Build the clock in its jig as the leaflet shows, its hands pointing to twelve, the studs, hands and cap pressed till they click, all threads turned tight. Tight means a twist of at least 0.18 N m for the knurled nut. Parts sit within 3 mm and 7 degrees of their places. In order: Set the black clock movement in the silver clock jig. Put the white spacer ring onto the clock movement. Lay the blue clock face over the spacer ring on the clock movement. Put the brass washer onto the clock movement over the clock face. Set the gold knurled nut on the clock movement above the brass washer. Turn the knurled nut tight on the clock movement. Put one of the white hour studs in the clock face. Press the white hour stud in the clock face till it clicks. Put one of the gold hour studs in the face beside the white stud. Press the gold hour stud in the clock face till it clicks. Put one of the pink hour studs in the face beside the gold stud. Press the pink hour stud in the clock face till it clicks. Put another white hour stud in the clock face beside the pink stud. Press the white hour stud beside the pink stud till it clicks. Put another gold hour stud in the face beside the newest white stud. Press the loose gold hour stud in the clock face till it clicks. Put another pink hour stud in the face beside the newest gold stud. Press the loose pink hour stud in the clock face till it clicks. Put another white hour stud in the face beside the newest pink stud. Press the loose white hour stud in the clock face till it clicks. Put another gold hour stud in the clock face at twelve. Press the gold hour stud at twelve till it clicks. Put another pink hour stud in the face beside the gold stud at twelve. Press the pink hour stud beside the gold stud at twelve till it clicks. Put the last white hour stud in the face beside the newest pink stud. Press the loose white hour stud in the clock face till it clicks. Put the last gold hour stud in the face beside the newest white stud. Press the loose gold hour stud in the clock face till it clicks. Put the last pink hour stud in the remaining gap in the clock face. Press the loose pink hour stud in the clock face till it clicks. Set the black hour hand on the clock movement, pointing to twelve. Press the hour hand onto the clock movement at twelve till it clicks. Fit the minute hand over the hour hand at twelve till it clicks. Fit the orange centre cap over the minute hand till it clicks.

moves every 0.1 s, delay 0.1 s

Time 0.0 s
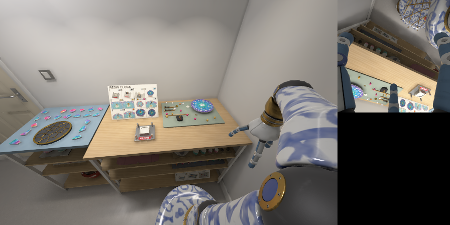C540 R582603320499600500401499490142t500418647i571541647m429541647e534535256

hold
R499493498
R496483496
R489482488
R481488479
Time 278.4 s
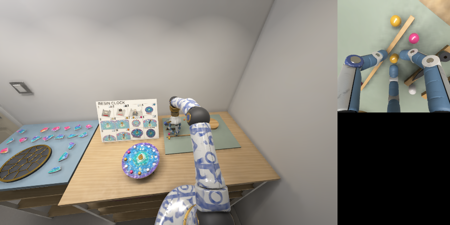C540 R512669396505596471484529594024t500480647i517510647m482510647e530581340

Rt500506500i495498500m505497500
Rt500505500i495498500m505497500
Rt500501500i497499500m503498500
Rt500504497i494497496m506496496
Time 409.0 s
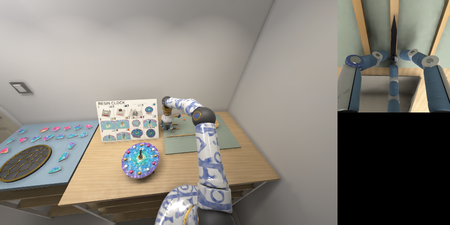C540 R496668408500600500461500408026t500479647i518511647m482511647e536582341

Rt500503500i497498500m503498500
Rt500505500i495496500m505497500
Rt500505500
Rt500505500i494497500m505497500
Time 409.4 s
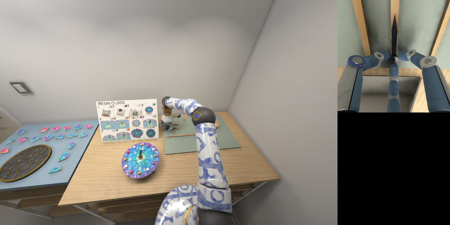C540 R496668408500600500461500408019t500483647i515509647m485509647e536582341

Rt500505500i494497500m503498500
Rt500505500i494497499m501500499
Rt500502499i496497498m505497498
Rt500504497i494496496m508495496
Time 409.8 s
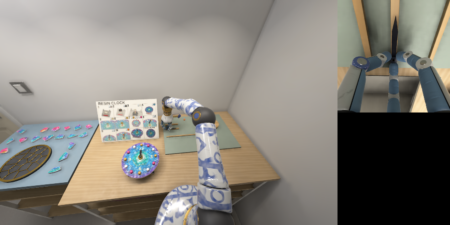C540 R496668408500600500461500408013t500487648i511507648m486508648e536582341

Rt500503497i495496496m507496496
R501500500t500503498i496497497m507496497
Rm506497497
hold
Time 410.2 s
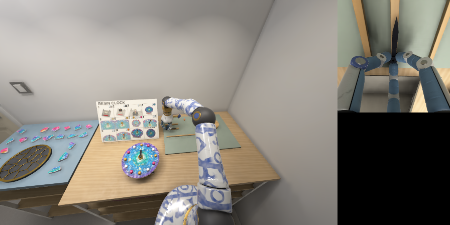C540 R496668408500600500461500408012t500486646i510507647m486508647e536582341

Rt500504499i496496498m507496497
R501497499t500504498i495496497m508496496
R502486497500501500500
R503474495500504500500m508496496
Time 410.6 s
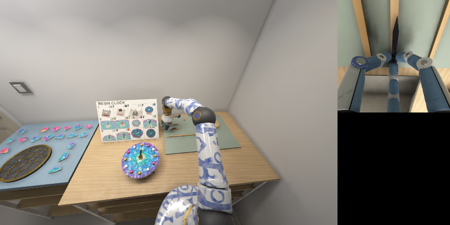C540 R496667407500600500460500408011t500486646i511507647m487507647e536581341

R503473492500515500500t500503499i496497498m505497498
R503479488500528500500m504497498
R505484485500534500500
R505485483499536500500t500505498m505497498
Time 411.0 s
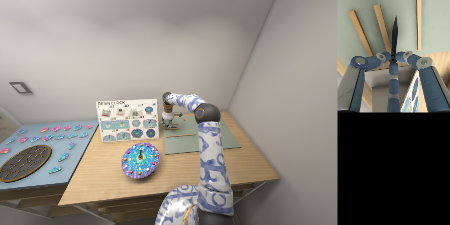C540 R498657404500600501437500423012t500485647i511506647m487507647e537574336

R504486483499536500500i495497497
R501488483499535500500m506497497
R498489482500534500500
R496491482500534500500m506496497
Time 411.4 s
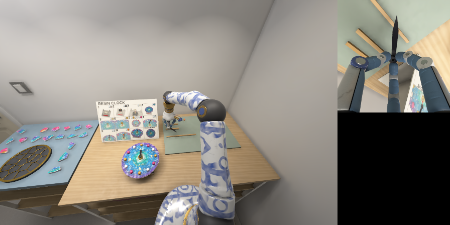C540 R499652396500600500406500465011t500486647i511506647m487507647e536564329

R493492482499535500500
R490493483499535500500e493489488
R487495482499535500500
R487495482500535500500
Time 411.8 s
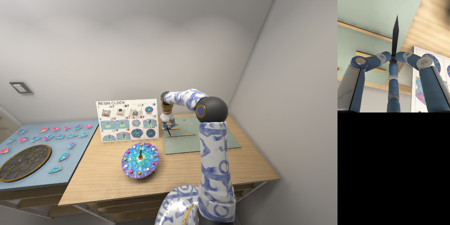C540 R496649389500600500401500516011t500486647i511506647m487507647e533557323

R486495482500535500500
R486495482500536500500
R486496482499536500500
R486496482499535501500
